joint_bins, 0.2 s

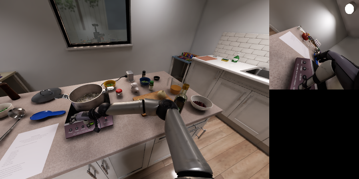R joints 97 23 76 91 -74 -16 -12, 520 169 1005, 15 41 -90, 30 85 43, 81, tips 12 -11 103, 18 90 104, 3 89 105, -11 90 102. Torso joints 779. Base. Head -19 35. Camera 134 -29 1469, 77 -26 -58, -32 -95 0

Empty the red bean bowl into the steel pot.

137 132 120 135 123 134 141 217 128 138 129 128 117 128 128 118 128 128 118 128 128 128 128 128 128 128
